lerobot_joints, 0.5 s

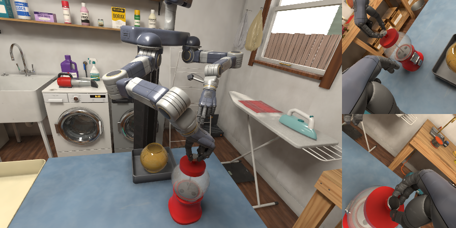R joints 67 80 -75 54 107 -84 -70, 537 -447 1095, -5 1 -100, 57 82 -2, 17, tips 14 31 124, 24 66 125, 6 59 126, -10 43 56, -22 42 51. L joints -4 94 -97 83 79 -49 25, 430 -201 1110, -1 0 -100, -38 93 0, 96, tips 15 13 123, 24 -106 124, 6 -106 125, -10 -40 66, -21 -39 60. Torso joints 716. Base. Camera 715 -890 1468, -50 75 -43, 81 58 9
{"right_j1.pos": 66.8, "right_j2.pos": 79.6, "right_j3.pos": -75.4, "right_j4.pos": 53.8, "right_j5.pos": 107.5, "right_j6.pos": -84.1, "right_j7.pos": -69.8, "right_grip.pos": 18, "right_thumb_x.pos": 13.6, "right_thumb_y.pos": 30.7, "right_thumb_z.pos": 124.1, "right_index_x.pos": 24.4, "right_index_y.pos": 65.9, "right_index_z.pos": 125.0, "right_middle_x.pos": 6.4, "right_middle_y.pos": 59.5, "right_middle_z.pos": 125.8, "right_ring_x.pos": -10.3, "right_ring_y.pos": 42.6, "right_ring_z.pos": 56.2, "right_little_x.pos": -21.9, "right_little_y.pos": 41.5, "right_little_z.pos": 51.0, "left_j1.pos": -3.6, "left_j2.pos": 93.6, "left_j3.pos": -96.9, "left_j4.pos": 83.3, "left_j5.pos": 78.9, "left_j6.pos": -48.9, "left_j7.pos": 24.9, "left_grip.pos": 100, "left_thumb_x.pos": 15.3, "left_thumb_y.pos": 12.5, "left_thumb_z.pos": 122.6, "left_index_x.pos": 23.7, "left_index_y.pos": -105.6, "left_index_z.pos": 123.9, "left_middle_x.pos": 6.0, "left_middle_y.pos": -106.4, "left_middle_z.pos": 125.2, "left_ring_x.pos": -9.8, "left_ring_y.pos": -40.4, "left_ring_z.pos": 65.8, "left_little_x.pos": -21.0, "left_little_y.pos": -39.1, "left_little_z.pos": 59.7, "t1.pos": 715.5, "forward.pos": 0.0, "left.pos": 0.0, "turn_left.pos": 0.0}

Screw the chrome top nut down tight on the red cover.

{"right_j1.pos": 81.8, "right_j2.pos": 81.3, "right_j3.pos": -86.0, "right_j4.pos": 84.8, "right_j5.pos": 82.8, "right_j6.pos": -56.2, "right_j7.pos": 1.1, "right_grip.pos": 2, "right_thumb_x.pos": 19.1, "right_thumb_y.pos": 49.5, "right_thumb_z.pos": 118.2, "right_index_x.pos": 22.5, "right_index_y.pos": 52.9, "right_index_z.pos": 120.9, "right_middle_x.pos": 6.0, "right_middle_y.pos": 56.4, "right_middle_z.pos": 124.4, "right_ring_x.pos": -10.6, "right_ring_y.pos": 42.1, "right_ring_z.pos": 55.8, "right_little_x.pos": -21.3, "right_little_y.pos": 40.8, "right_little_z.pos": 51.2, "left_j1.pos": -3.5, "left_j2.pos": 93.6, "left_j3.pos": -96.8, "left_j4.pos": 83.1, "left_j5.pos": 79.1, "left_j6.pos": -48.9, "left_j7.pos": 24.6, "left_grip.pos": 100, "left_thumb_x.pos": 15.3, "left_thumb_y.pos": 12.8, "left_thumb_z.pos": 122.8, "left_index_x.pos": 23.7, "left_index_y.pos": -105.6, "left_index_z.pos": 123.9, "left_middle_x.pos": 5.9, "left_middle_y.pos": -107.0, "left_middle_z.pos": 125.1, "left_ring_x.pos": -9.9, "left_ring_y.pos": -40.3, "left_ring_z.pos": 65.7, "left_little_x.pos": -21.6, "left_little_y.pos": -39.2, "left_little_z.pos": 59.1, "t1.pos": 714.8, "forward.pos": 0.0, "left.pos": 0.0, "turn_left.pos": 0.0}
